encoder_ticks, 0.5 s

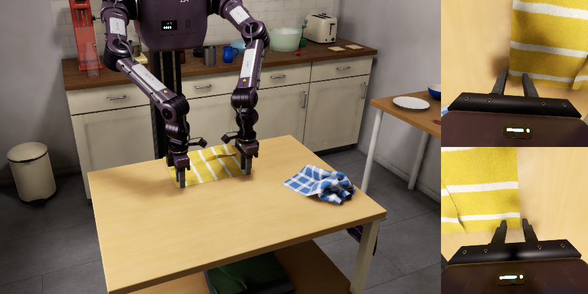R joints 67 13 -103 46 -61 -4 36, 558 -138 837, 1 0 -100, 100 -3 1, 34. L joints 74 7 -123 46 -52 10 45, 567 119 837, 2 0 -100, -100 4 -2, 34. Torso joints 882. Base. Camera 1693 -447 1597, -82 34 -47, 38 93 0
2810,2199,873,2574,1357,1998,2461,34,2885,2127,649,2569,1456,2159,2564,34,882,0,0,2048

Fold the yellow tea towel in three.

2802,2190,870,2554,1365,2002,2453,34,2879,2120,647,2554,1459,2164,2560,34,882,0,0,2048
